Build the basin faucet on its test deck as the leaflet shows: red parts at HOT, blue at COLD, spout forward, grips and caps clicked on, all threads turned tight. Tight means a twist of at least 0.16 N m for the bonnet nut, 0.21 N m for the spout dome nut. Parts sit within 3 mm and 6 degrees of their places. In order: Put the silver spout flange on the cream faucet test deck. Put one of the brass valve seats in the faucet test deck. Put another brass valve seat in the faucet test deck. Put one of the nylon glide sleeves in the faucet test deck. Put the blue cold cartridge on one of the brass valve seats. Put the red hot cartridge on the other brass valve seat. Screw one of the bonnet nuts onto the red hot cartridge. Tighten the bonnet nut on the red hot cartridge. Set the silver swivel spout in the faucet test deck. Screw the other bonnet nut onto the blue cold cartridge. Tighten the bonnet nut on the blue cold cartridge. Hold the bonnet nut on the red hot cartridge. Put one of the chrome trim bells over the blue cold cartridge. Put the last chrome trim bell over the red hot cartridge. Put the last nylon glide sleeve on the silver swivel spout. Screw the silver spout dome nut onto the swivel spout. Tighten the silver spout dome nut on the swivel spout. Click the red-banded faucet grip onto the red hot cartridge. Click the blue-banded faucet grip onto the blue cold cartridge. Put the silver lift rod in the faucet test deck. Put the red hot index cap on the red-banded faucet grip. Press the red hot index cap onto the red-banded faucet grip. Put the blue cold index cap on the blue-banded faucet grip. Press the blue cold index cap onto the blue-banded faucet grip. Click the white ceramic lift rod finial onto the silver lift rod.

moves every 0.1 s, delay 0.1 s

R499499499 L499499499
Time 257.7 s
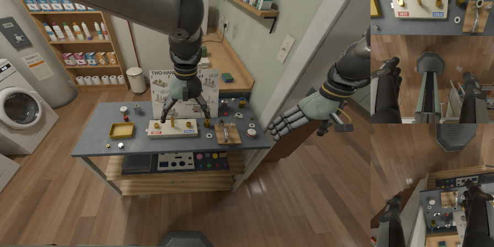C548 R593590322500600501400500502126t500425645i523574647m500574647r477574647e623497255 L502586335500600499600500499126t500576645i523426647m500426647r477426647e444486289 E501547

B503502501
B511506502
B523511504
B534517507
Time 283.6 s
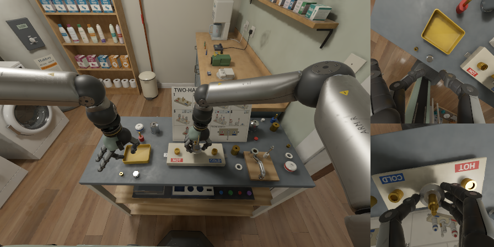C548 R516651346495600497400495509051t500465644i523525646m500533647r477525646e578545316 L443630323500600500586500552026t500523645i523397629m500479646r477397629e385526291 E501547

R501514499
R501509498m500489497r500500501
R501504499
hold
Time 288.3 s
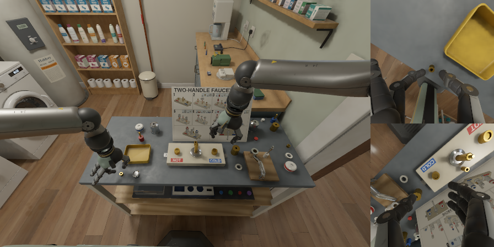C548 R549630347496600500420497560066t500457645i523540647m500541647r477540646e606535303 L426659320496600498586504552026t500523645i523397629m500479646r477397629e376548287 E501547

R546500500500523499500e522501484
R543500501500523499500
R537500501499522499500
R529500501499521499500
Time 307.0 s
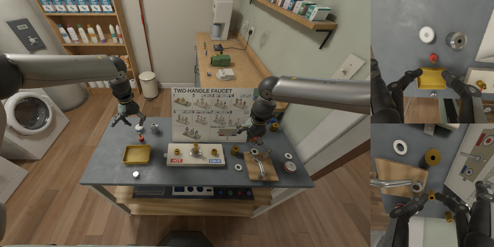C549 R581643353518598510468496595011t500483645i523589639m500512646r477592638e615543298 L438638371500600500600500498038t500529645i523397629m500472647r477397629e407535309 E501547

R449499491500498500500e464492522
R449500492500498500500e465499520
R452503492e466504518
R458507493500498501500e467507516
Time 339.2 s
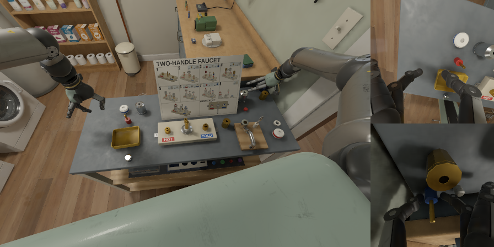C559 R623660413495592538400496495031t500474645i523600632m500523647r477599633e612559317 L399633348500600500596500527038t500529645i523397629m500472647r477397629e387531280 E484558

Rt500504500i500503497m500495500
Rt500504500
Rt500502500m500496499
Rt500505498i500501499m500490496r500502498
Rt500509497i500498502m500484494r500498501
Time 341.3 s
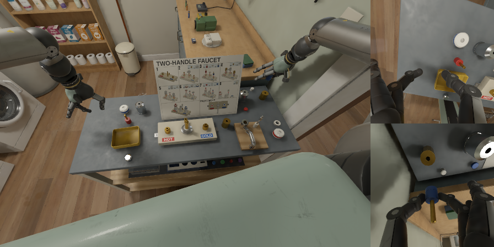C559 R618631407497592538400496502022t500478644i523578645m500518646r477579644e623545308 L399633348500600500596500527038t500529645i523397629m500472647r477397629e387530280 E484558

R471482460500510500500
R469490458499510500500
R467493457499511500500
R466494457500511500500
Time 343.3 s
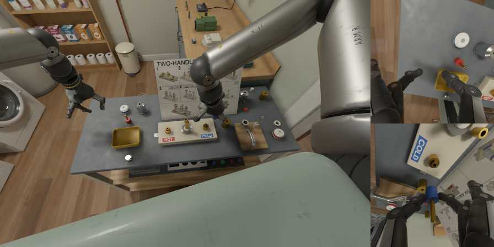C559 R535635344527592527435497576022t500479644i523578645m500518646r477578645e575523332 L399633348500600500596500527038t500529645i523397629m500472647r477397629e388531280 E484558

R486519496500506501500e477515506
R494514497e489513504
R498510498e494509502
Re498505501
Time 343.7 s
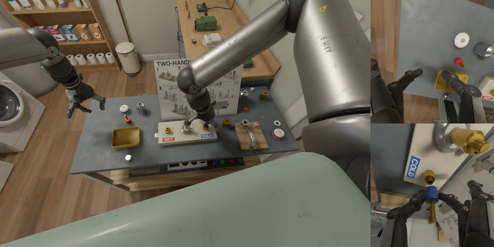C559 R530642342529592525441497580022t500479644i523578645m500518646r477578645e564529335 L399633348500600500596500527038t500529645i523397629m500472647r477397629e387531280 E484558

hold
hold
R501500499
hold
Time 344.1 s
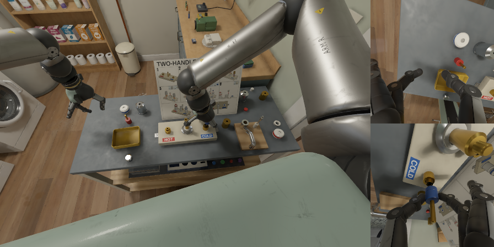C559 R529643342528593525440496580022t500479644i523578645m500518646r477578645e564530335 L399633348500600500596500527038t500529645i523397629m500472647r477397629e387531280 E484558

hold
R501500499
R502500499
hold
hold
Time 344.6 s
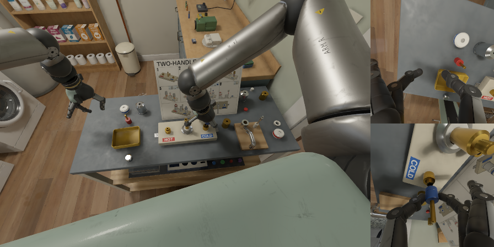C559 R530643342528593525440496580022t500479644i523578645m500518646r477578645e564530335 L399633348500600500596500527038t500529645i523397629m500472647r477397629e387531280 E484558

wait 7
R499499497
R497499496
R497500495
R497501495
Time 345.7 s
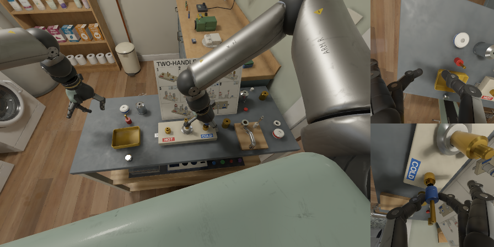C559 R529643342528593525440496580022t500479644i523578645m500518646r477578645e563531335 L399633348500600500596500527038t500529645i523397629m500472647r477397629e387531280 E484558

R498502496
R499503498
R500504499
R501505499
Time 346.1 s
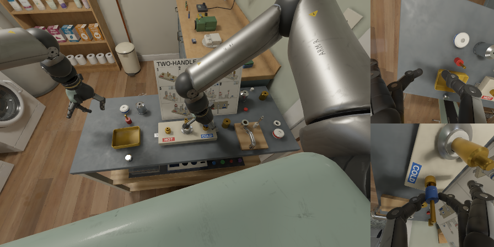C559 R528645341528593525440496580022t500479644i523578645m500518646r477578645e562532335 L399633348500600500596500527038t500529645i523397629m500472647r477397629e387531280 E484558

R501505498
R500499499
hold
hold
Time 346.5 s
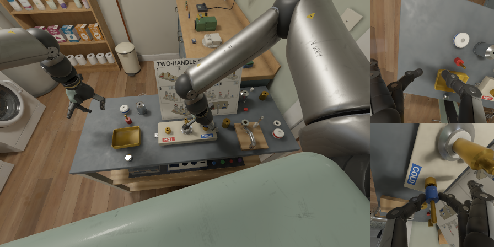C559 R528645341528593525440496580022t500479644i523578645m500518646r477578645e561533336 L399633348500600500596500527038t500529645i523397629m500472647r477397629e387531280 E484558

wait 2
R501499499
hold
R501501499
R501503498501500499500
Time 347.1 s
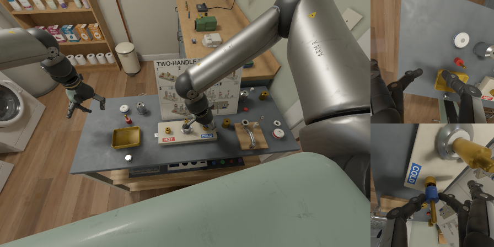C559 R528645341528593525440496580022t500479644i523578645m500518646r477578645e562532335 L399633348500600500596500527038t500529645i523397629m500472647r477397629e387531280 E484558

R501504498
R500503499
R501503499
R501504499
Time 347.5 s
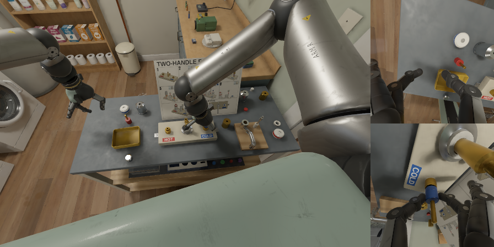C559 R528647340529592526440496580022t500479644i523578645m500518646r477578645e560534336 L399633348500600500596500527038t500529645i523397629m500472647r477397629e387531280 E484558

R501504499
R501504499
R501500500
R500499499
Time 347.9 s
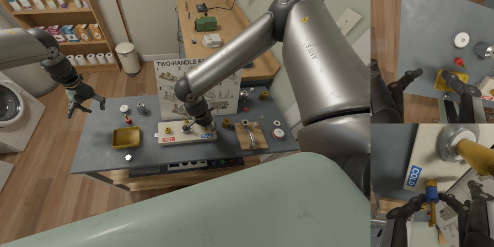C559 R528648341529592526440496580021t500479644i523578645m500518646r477578645e560535336 L399633349500600500596500527038t500529645i523397629m500472647r477397629e387531281 E484558

hold
R501500499
hold
hold
hold
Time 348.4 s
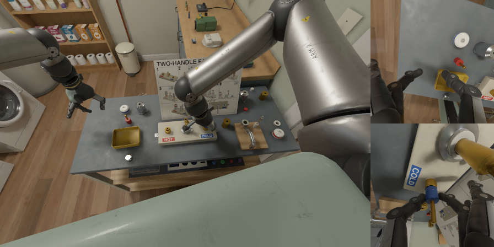C559 R528648340529592526440496580021t500479644i523578645m500518646r477578645e560534336 L399633348500600500596500527038t500529645i523397629m500472647r477397629e387531281 E484558

Rt500505499m500493498
Rt500499500m500500501
Rm500501500
Rt500499500
Rt500499500m500501500
Rt500498500m500501500
Rt500495500m500504500
hold
Rt500497500i500507496m500504500r500507497
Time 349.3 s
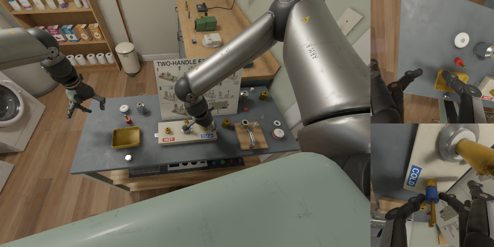C559 R528648340529592526440496580028t500475644i523578645m500521647r477578645e560534336 L399633348500600500596500527038t500529645i523397629m500472647r477397629e387531280 E484558

Rt500499500i500514492m500503500r500514492
Ri500514492r500514492
Ri500513491r500513491
Rt500499500i500512491m500501500r500511492
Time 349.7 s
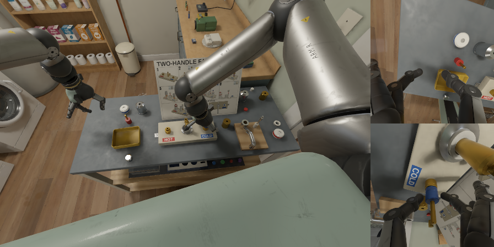C559 R528648340529592526440496580035t500473644i523589639m500525647r477588639e560534336 L399633348500600500596500527038t500529645i523397629m500472647r477397629e387531280 E484558

Ri500510492r500509494
Ri500506495
Ri500504497r500504497
Rr500502498
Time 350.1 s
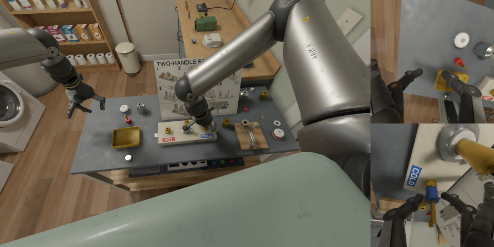C559 R528648340529592526440496580036t500472644i523600631m500526647r477601631e560534336 L399633348500600500596500527038t500529645i523397629m500472647r477397629e387531280 E484558

R500494499 L505500500500501500500
R500487499500498501500r500502498 L513502502500503501500
R507482504499493502500r500503497 L520504503500504501500
R519481511497487502500 L524505504500504501500
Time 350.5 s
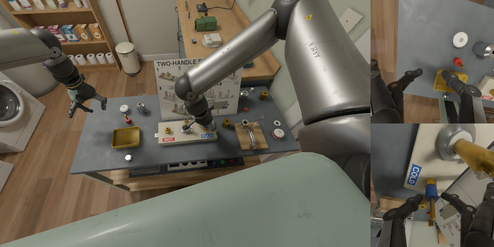C559 R528645340528592526439496579036t500472644i523603629m500526647r477600632e562533336 L402634349500600500597500525038t500529645i523397629m500472647r477397629e389531282 E484558

R529483518496481503500 L527506506500505501500
R536486524495478504500 L528506506500505501500
R538488527495476504500 L527507505500504501500
R539489528494474503500e573511469 L526508505500504501500
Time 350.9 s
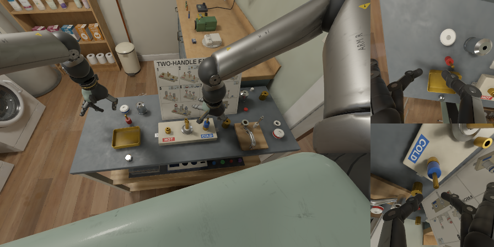C559 R539638348517595527421497562036t500472644i523603629m500526647r477600631e585527330 L412637352499600500598502519038t500529645i523397629m500472647r477397629e394532287 E484558

R539489528493472502500e566521467 L524509505500505501500
R539489528493471502500e551520469 L522510505500504501500
R538489528493471501500e534515476 L516511503500503501500
R537489528493470500500 L509510501
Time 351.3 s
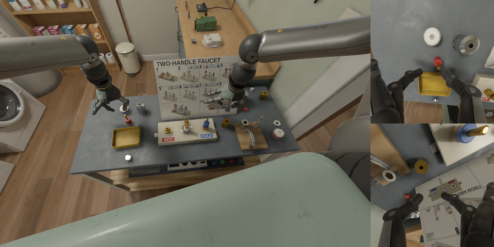C559 R555634360503598521403498526036t500472644i523603629m500526647r477600631e613534316 L422641354497600499599503512038t500529645i523397629m500472647r477397629e401535292 E484558

R535489527494471499500 L502506500501501500500
R533489526494472498500
R529490522494473498500 L499500498
R525492519494474497500
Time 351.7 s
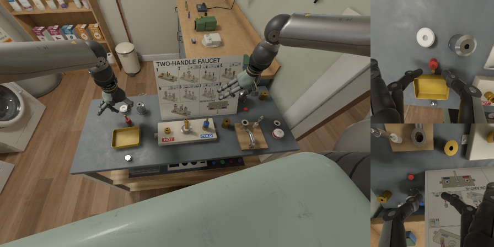C559 R571630372497599511401499483036t500472644i523603629m500526647r477600631e618535311 L425644355496600500599504510038t500529645i523397629m500472647r477397629e402537293 E484558

R519494514495475496500
R514495510495475496500
R507496506497482497500
R502497501499492498500
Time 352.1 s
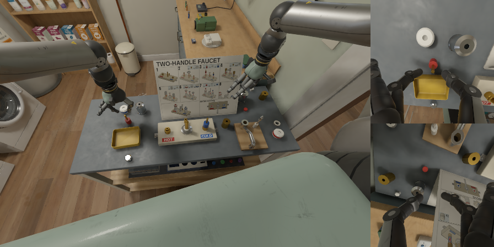C559 R580627379499600501415499448036t500472644i523603629m500526647r477600631e613533315 L425644355496600500599504510038t500529645i523397629m500472647r477397629e402537293 E484558

hold
R499499498500500500500
hold
R499499499
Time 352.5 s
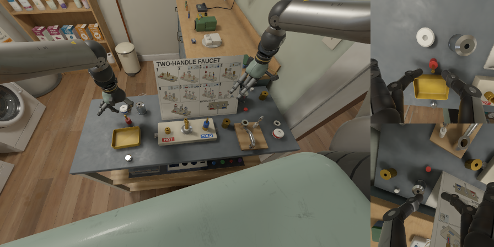C559 R581627380500600500419500442036t500472644i523603629m500526647r477600631e612532316 L425644355496600500599504510038t500529645i523397629m500472647r477397629e403537293 E484558

L500503496
L500507491
L500513490
L500517493
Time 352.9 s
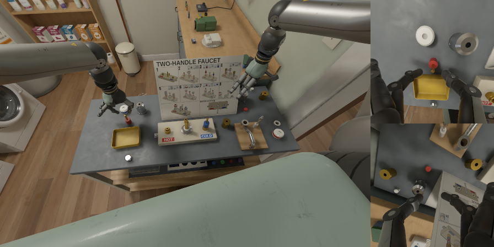C559 R580627380500600500419500442036t500472644i523603629m500526647r477600631e611532316 L425646353496600500599504510038t500529645i523397629m500472647r477397629e402537293 E484558

L500519496
L500520498
L500520499
L500520499
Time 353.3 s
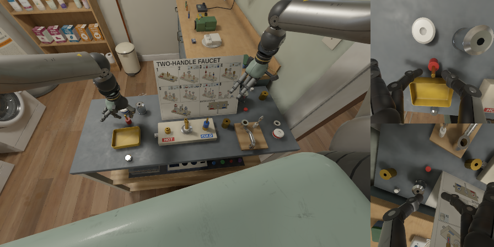C559 R581627380500600500419500442036t500472644i523603629m500526647r477600631e612532316 L425654352496600500599504510038t500529645i523397629m500472647r477397629e402542293 E484558

L499516499500500500500
L499511498
L499505499
hold
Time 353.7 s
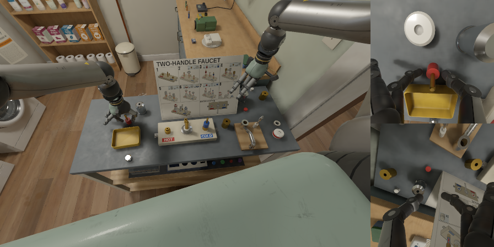C559 R581627380500600500419500442036t500472644i523603629m500526647r477600631e612532316 L425661352496600499599504510038t500529645i523397629m500472647r477397629e403547294 E484558

hold
L500499498t500498500m500503499
Lt500495500m500506499
hold
Lt500495500m500504500
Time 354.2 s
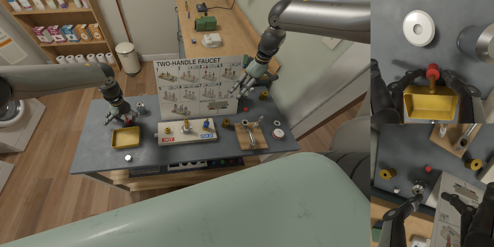C559 R581627380500600500419500442036t500472644i523603629m500526647r477600631e612532316 L425662352496600500599504510035t500527645i523397629m500475646r477397629e403548294 E484558

Lt500495500m500504500
Lt500495500m500504500
Lt500496500m500504500
Lt500498499i500501501m500504499r500501501
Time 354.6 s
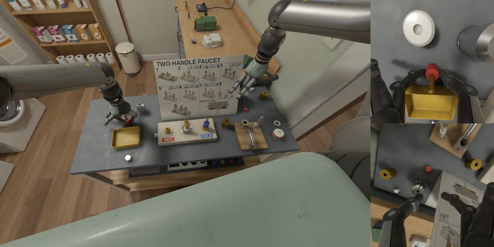C559 R580627380500600500419500442036t500472644i523603629m500526647r477600631e611532316 L425662352496600500599504510025t500522645i523397629m500479646r477397629e403548294 E484558

Lt500495498i500505505m500509497r500505505
Lt500492497i500506505m500514495r500506505
Li500506505r500506505
Lt500490497i500506505m500514495r500506505
Li500506505r500506505
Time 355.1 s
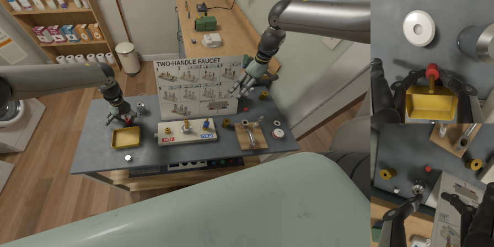C559 R580627380500600500419500442036t500472644i523603629m500526647r477600631e612532316 L425662352496600500599504510022t500521645i523403633m500481646r477403633e403548294 E484558

Li500507505m500514495r500507505
Lm500515495
L500498499t500490497
L500491499i500504502r500504502
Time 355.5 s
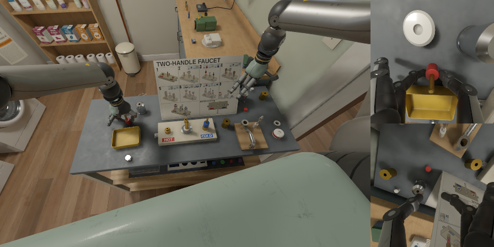C559 R580627380500600500419500442036t500472644i523603629m500526647r477600631e611532316 L425662352496600500599504510022t500521645i523410639m500481646r477410639e403548294 E484558

L502482497i500505503r500505503
L508474494
L518471491i500505503r500505503
L529473486
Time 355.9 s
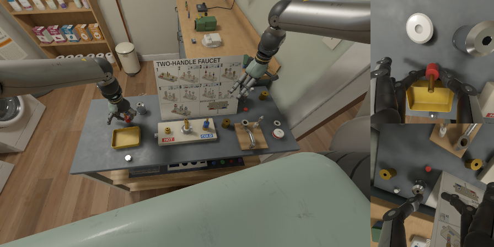C559 R581627380500600500419500442036t500472644i523603629m500526647r477600631e612532316 L427655351496600500599504510022t500521645i523415642m500481646r477415642e402543293 E484558

L538479482
L543486480
L544490479
L545492479
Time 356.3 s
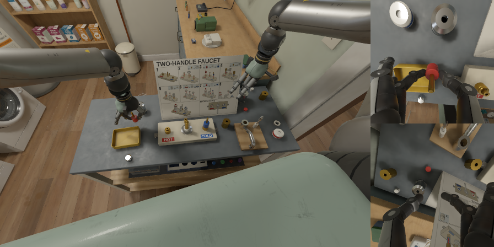C559 R581627380500600500419500442036t500472644i523603629m500526647r477600631e611532316 L442646344496600500599504510022t500521645i523418644m500481646r477418644e404538294 E484558

L544492480
L546492479499501499500
L544492479
L540494481e523496508
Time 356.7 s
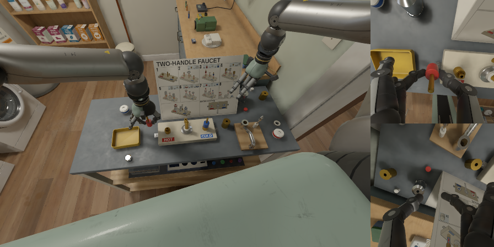C559 R580627380500600500419500442036t500472644i523603629m500526647r477600631e611532316 L462643336496600500599504510022t500521645i523418644m500481646r477418644e412537298 E484558

Re496497502 L535496484e524498508
L528499486
L521502488
L513504493
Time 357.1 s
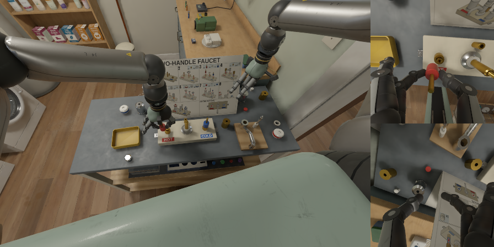C559 R580627380500600500419500442036t500472644i523603629m500526647r477600631e611531317 L477641329496600499599504510022t500520645i523418644m500481646r477418644e421536301 E484558

L507504496
L502503498
hold
hold
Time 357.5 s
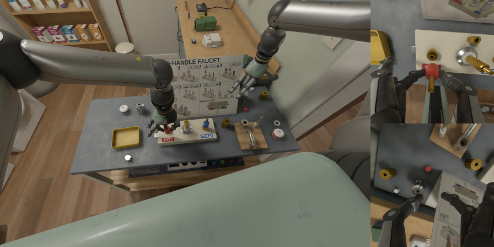C559 R580627380500600500419500442036t500472644i523603629m500526647r477600631e611531317 L481643328496600499599504510022t500521645i523418644m500481646r477418644e424538302 E484558

hold
Rt500497502i500498502m500503501r500502498
Rt500485504i500491507m500516503r500495504
Rt500471505i500481513m500533503r500486510
Rt500460501i500479514m500537501r500479513
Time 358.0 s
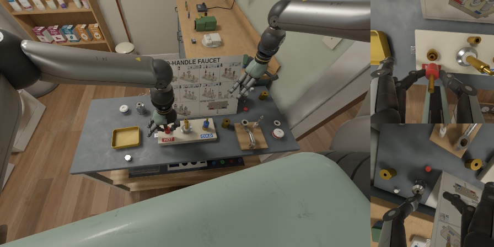C559 R580627380500600500419500442051t500465647i523598633m500534649r477596635e611531317 L481643328496600499599504510022t500521645i523418644m500481646r477418644e424538302 E484558

Rt500464497i500479511m500533497r500484509
Rt500475495m500520496r500493503
Rr500500499
Rr500503497
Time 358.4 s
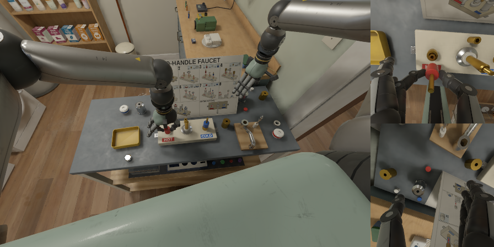C559 R580627380500600500419500442126t500428647i523575646m500571648r477574648e611531317 L481643328496600499599504510022t500521645i523418644m500481646r477418644e424538302 E484558

Rt500498499r500500498
Rt500502499i500496500m500497500r500497498 L499499500
Rt500506500i500492501m500493500r500494498 L498499502
Rt500509500i500490500m500490500r500492498 L498499504501500500500
